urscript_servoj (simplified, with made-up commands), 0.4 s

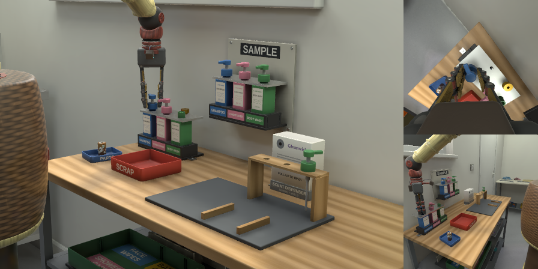R joints -37 63 15 47 0 55 -28, 667 484 162, 0 0 -100, 91 -41 0, 34. Torso joints 422. Base. Camera -69 -1326 517, 44 87 -23, 89 -45 1
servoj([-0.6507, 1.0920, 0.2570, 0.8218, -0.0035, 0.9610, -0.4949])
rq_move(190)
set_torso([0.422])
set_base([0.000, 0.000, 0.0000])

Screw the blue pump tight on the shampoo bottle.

servoj([-0.6509, 1.0902, 0.2583, 0.8237, -0.0041, 0.9614, -0.3186])
rq_move(206)
set_base([0.000, 0.000, 0.0002])
